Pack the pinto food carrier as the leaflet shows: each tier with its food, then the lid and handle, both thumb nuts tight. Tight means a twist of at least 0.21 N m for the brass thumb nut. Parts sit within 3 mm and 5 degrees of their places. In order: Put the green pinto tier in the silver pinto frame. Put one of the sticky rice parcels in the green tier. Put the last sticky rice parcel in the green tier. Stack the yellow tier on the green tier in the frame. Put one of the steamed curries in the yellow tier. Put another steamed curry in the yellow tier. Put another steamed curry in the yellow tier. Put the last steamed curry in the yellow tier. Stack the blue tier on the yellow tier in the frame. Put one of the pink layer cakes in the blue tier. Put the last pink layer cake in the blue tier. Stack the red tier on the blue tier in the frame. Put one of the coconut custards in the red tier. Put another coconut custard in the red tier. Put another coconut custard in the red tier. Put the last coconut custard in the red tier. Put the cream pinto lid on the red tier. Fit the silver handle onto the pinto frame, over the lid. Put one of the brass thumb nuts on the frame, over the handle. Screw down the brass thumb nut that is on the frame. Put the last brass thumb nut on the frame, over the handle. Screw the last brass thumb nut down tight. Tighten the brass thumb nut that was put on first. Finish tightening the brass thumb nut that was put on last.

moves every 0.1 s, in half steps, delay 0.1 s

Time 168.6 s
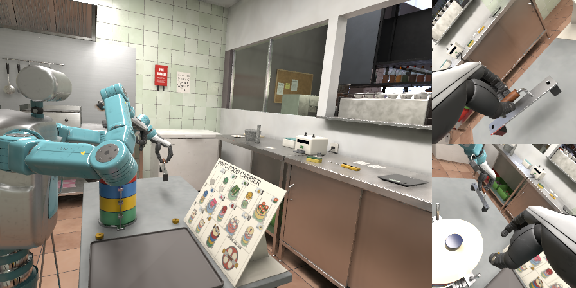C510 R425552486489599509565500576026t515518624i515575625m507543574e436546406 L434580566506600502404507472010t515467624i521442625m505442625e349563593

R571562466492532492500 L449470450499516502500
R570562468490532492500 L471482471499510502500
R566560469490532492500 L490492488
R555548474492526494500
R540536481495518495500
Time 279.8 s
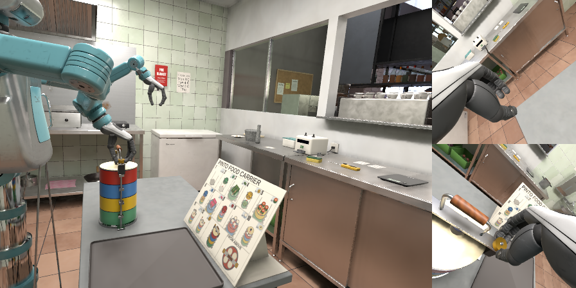C510 R415560477500600500594500535016t508531623i524561625m506563624e422489405 L419509590500600500411500455028t515475625i521432626m504431625e331490589

Rt516531487i497485495
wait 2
Rt509517495i499492497m499493497
Rt499500500i500500499m499500500
Rt500499500i500501500m500501500
Rt500499500i499502500m501502500
Rt501499500i500502500m501502500
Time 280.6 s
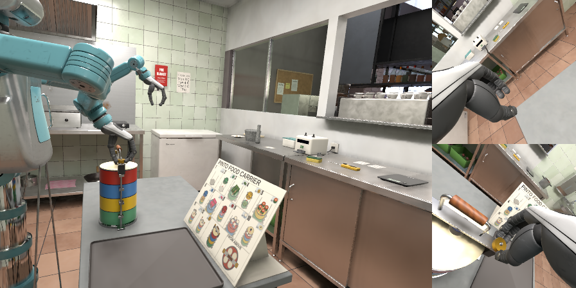C510 R415559477500600500594500534021t507528624i524563625m507565625e422489405 L419509590500600500411500455028t515475625i521432626m504431625e331490589

Rt501498500i500503500m500503500
Rt504493500i500507500m500507500
Rt506493500m500505500
Rt505496500
Rt504500500
R500502500500478500500m500501501
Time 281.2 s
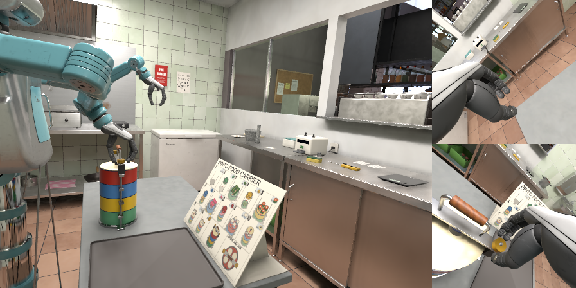C510 R415559477500600500594500534034t513521624i524570625m507570625e422489405 L419509590500600500411500455028t515475625i521432626m504431625e331490589

R500502500500438500500
R499500498500408500500e483464424
R499500498501398502500
R500498500502420501500
R501496502502460499500
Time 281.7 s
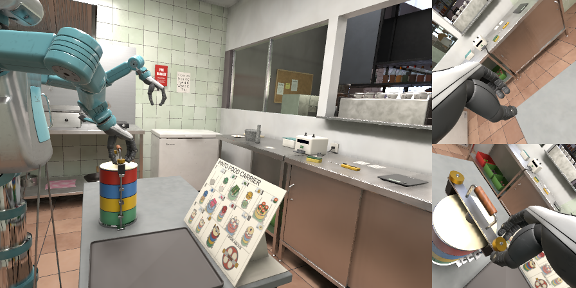C510 R415560476500600499560501580034t515522624i524571625m507572626e419483393 L419509590500600500411500455028t515475625i521432626m504431625e331490589

R500498500
hold
hold
hold
R500502500t500502501i500499501m500497500
Rt500504501i500497501m500494500
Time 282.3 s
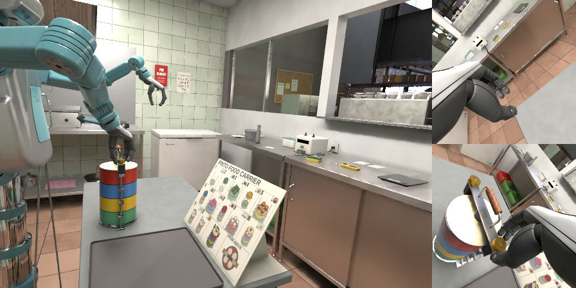C510 R415559476500600500546500589034t515522624i524571625m507572626e419481390 L419509590500600500411500455028t515475625i521432626m504431625e331490589

Rt500504500i500496500
Rt500506500i500494500m500494500
Rt500506500i500494500m500494500
Rt500501500i500495500m500494500
Rt500499499i500494499m500499499
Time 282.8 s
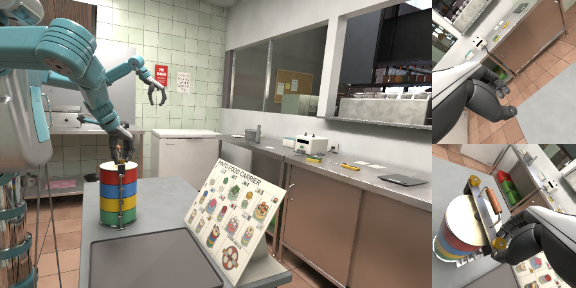C510 R415560476500600500546500589023t515527625i524565626m507564626e419481390 L419509590500600500411500455028t515475625i521432626m504431625e331490589

Rt501508498i499496499m499495498
Rt502521494i498492497m499490496
R499500498t503531489i498487495m499485493
Rt502526492i498489497m499488495
Rt502524492i498489497m499487495
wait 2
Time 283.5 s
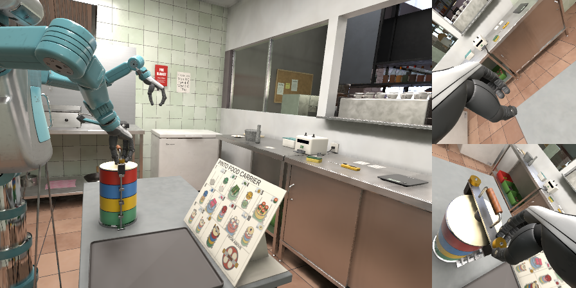C510 R415560477500600500546500589018t515529624i524562626m506563626e419481390 L419509590500600500411500455028t515475625i521432626m504431625e331490589

R502500499500504500500
R502500499500532500500e505510511
R500500500500562500500t502525491i498488496m500486494
R502500499500576500500t502524492i498489496m500487494
R502500499500574500500t504525491m499486493e515528554
R501500498500548500500t507528489i498488495m499483492
